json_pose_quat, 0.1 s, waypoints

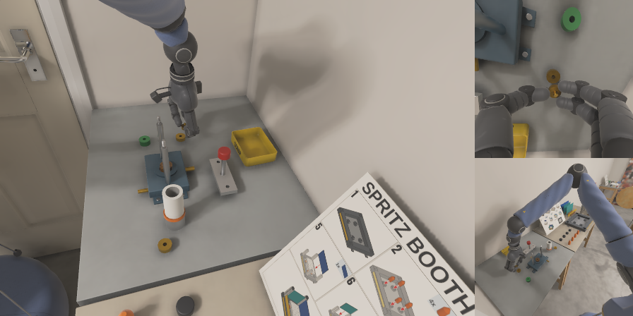R 689 -456 48, 13 10 -99, 49 86 15, 11, tips 0 -18 158, 15 16 160, -15 14 160. Base. Camera 168 -924 578, 65 35 -68, 54 -84 8
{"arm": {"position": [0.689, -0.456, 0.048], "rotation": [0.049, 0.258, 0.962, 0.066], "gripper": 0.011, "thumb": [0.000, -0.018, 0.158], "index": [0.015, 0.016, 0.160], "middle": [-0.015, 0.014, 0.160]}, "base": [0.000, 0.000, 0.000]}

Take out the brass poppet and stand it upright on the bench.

{"arm": {"position": [0.689, -0.456, 0.036], "gripper": 0.000, "thumb": [0.000, -0.015, 0.157], "index": [0.015, 0.012, 0.158], "middle": [-0.015, 0.011, 0.158]}, "base": [0.000, 0.000, 0.001]}
